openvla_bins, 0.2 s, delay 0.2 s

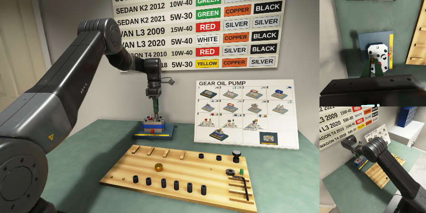R -19 18 957, 5 96 28, -16 28 -95, 10. Base. Camera 410, -5 -96 -28

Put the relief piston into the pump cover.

128 129 128 128 128 128 59 128 128 128
